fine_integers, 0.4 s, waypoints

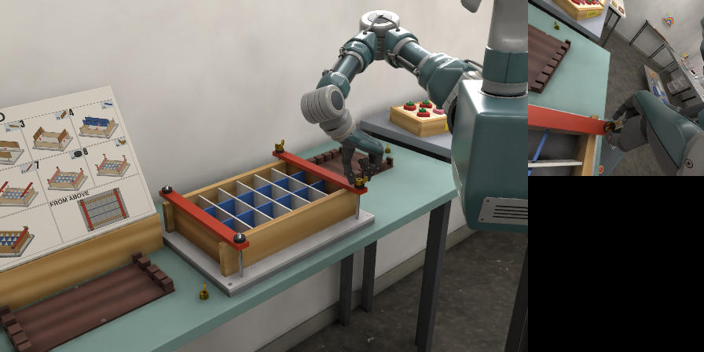R 280 -216 112, -1 0 -100, -86 -50 1, 14, tips 15 26 125, 15 67 126, 7 44 75, -10 40 66, -22 39 60. Base. Camera 275 926 660, 18 -88 -43, -98 -19 -3
28032,-21553,11200,27196,-15621,-91,1398,1531,2616,12466,1548,6654,12553,658,4375,7469,-986,4045,6645,-2171,3890,5983,0,0,0

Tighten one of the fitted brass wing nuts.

28145,-21523,11318,23782,-20611,-46,1174,1530,2717,12466,1558,6681,12607,647,4344,7391,-992,3994,6579,-2132,3939,5902,22,-36,-5
